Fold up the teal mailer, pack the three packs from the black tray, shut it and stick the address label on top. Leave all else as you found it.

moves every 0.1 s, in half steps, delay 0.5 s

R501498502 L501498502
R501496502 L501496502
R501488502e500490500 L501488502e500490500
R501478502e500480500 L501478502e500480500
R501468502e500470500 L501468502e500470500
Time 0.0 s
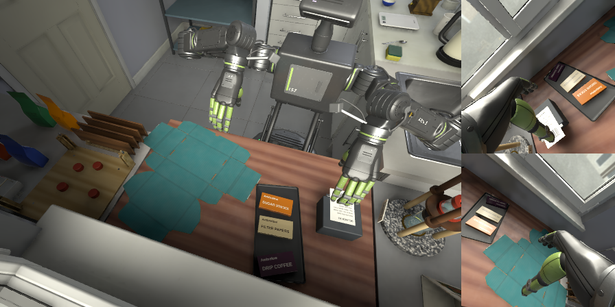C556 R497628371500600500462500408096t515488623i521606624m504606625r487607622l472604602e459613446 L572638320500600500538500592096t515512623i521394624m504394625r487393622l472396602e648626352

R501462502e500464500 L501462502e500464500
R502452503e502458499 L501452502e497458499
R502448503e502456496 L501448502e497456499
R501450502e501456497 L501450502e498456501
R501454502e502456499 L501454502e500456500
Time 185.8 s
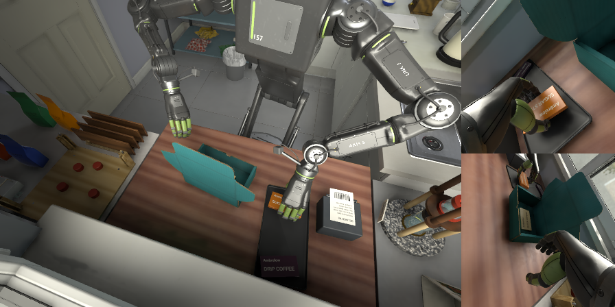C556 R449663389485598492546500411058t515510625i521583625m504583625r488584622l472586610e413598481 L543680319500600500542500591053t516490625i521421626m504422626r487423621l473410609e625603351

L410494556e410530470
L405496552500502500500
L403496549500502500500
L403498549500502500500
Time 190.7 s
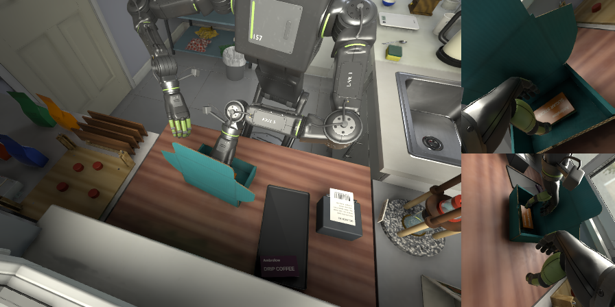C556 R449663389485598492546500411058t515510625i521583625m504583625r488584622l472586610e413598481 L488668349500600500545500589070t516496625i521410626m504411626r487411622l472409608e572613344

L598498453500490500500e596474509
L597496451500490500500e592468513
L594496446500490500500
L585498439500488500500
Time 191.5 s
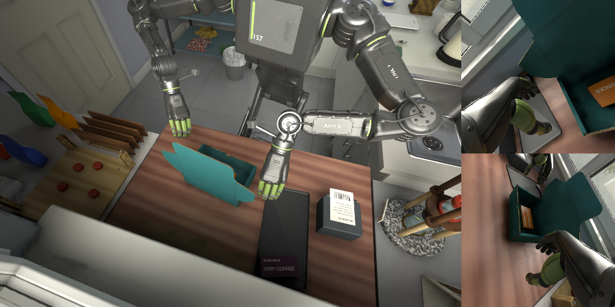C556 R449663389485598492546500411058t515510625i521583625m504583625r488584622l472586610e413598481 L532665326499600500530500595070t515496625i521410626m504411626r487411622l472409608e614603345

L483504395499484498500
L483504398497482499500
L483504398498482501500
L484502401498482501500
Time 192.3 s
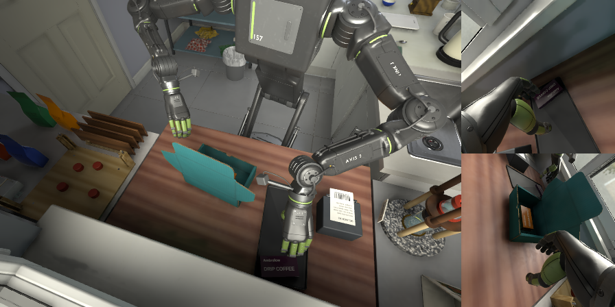C556 R449663389484598492546500411058t515510625i521583625m504583625r488584622l472586610e413598481 L534667285500600501506499600070t516496625i521410626m504411626r487411622l472409608e605602342

hold
hold
hold
hold
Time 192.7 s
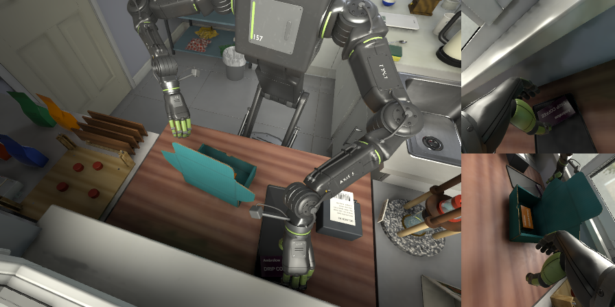C556 R449663389485598492546500411058t515510625i521583625m504583625r488584622l472586610e413598481 L532667271500600500498500600070t516496625i521410626m504411626r487411622l472409608e593602340

L499500503
hold
hold
hold
L502516504497500499500
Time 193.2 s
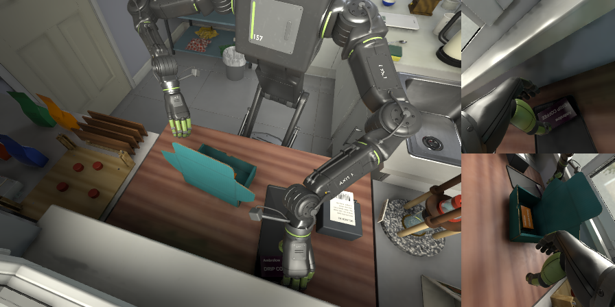C556 R449663389485598492546500411058t515510625i521583625m504583625r488584622l472586610e413598481 L532667270500600500498500600070t516496625i521410626m504411626r487411622l472409608e593602340

L503536505494502501500
L504552507491502500500
L504558507488502500500
L501556506491502500500
L503550505494502501500
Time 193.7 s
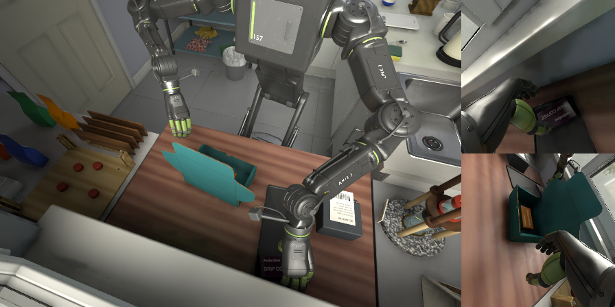C556 R449663389485598492546500411058t515510625i521583625m504583625r488584622l472586610e413598481 L532668271500600499498501600070t516496625i521410626m504411626r487411622l472409608e593603340

L504540503496502500500
L502530504
L505514509
L510504515e512496500
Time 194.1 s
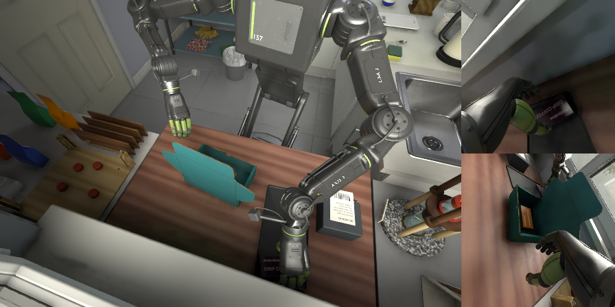C556 R449663389485598492546500411058t515510625i521583625m504583625r488584622l472586610e413598481 L532680271500600493500507600070t516496625i521410626m504411626r487411622l472409608e592610342

L510502510510500501500
L506504503519500501500
L503502501513500499500t499501500
L501498502504500500500
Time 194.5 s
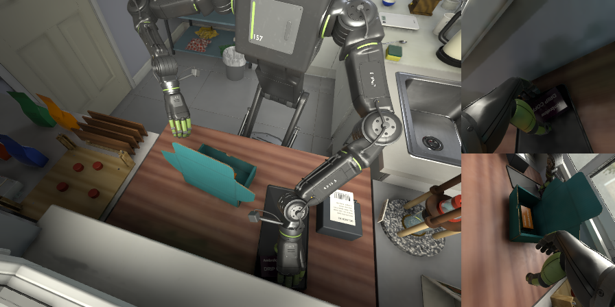C556 R449663389485598492546500411058t515510625i521583625m504583625r488584622l472586610e413598481 L533688272500600490501510600070t516496625i521410626m504411626r487411622l472409608e591613343

L501498502t499500500i500498500
Lt500494500i500501500m500502500
Lt500491500i500503500m500503500r500504500l500504501
Lt501489500i499505500m500504500
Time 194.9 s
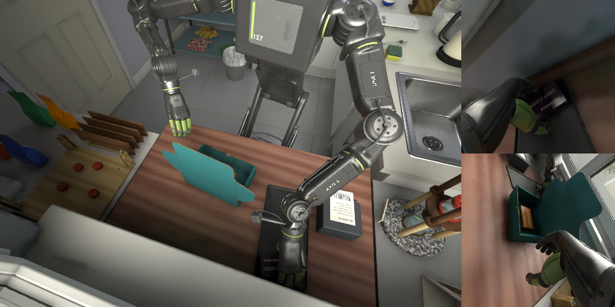C556 R449663389484598492546500411058t515510625i521583625m504583625r488584622l472586610e413598481 L534689273500600499501501600070t515495625i521410626m504411626r487411622l472409608e591612343

Lt501490499i499506499m500505499r500505500l500505501
Lt501490499i500507499m500506499r500505500l500505500
L501494502t500490499i500507500m500507500r500507500l500506500
L501472502t500489499i500508500m500507500r500506500l500505500
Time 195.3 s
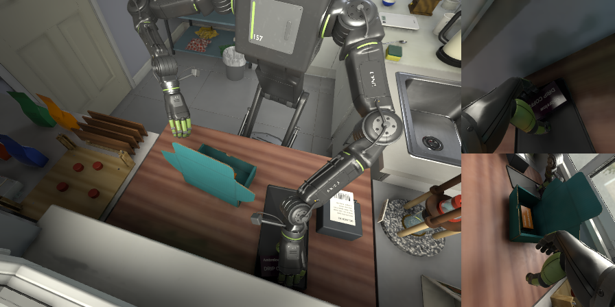C556 R449663389485598492546500411058t515510625i521583625m504583625r488584622l472586610e413598481 L534689273500600499501501600062t515489625i521412626m504412626r487413622l472411609e591612343

L502446499r500501500l500504500
L501424502t500487498r500501500
L502414508
L505416529500504500500e539458492
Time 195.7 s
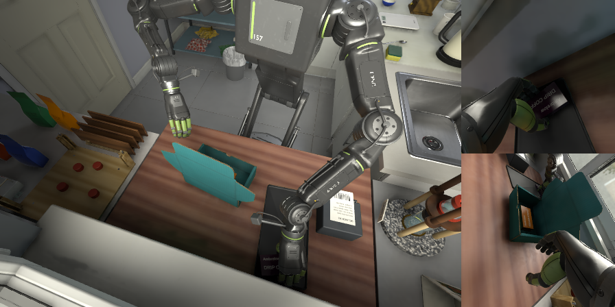C556 R449663389485598492546500411058t515510625i521583625m504583625r488584622l472586610e413598481 L534689274500600500501500600054t516485624i521416625m504417625r487417622l472417609e591612343

L509430557502510499500
L512458585502514499500
L513482602500516500500
L513496611503518501500
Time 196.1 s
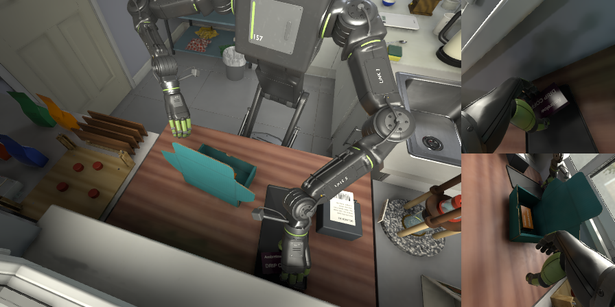C556 R449663389485598492546500411058t515510625i521583625m504583625r488584622l472586610e413598481 L534675274500600499501501600053t516485624i521417626m504418626r487418622l472421609e597606341

L513498611503518501500
L511498611502518499500e541494516
L503498610502518499500t499488498e529492511
L482496604501518502500
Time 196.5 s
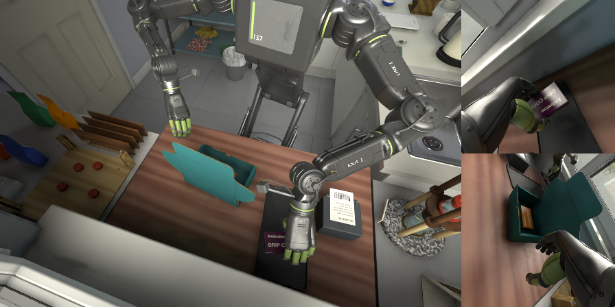C556 R449663389485598492546500411058t515510625i521583625m504583625r488584622l472586610e413598481 L536665290500600499510501599053t516485624i521417626m504418626r487418622l472421609e610600343

L456498595503518501500
L428500576502514499500
L410500561500512500500
L403498551500510500500e406526479
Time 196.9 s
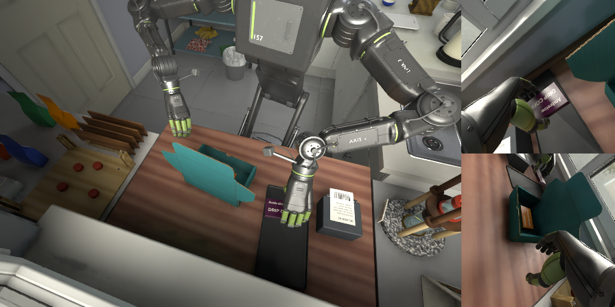C556 R450662389484598492546500411058t515510625i521583625m504583625r488584622l472586610e413598481 L538664314500600499523501597053t516485624i521417626m504418626r487418622l472421609e619599346

L403496549502510499500e399518483
L405496548500510500500e398516490
L406498549501508502500e399518499
L403498549501508502500e400516505
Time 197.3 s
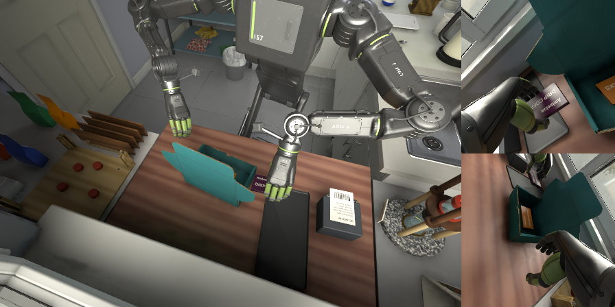C556 R449663389485598492546500411058t515510625i521583625m504583625r488584622l472586610e413598481 L524665331500600500534501594053t515485624i521417626m504418626r487418622l472421609e608605344

L407502547500510500500e404514512
L423522538498508501500e421520518
L445546528499506503500
L473560517
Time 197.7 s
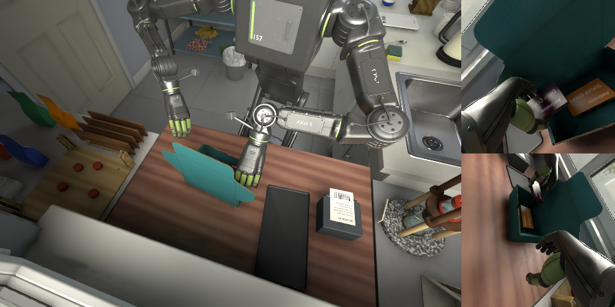C556 R449663389485598492546500411058t515510625i521583625m504583625r488584622l472586610e413598481 L500665343500600500541500591053t515485624i521417626m504418626r487418622l472421609e586609341

L495560507
L504548500
L504530500500500500500
L503514501
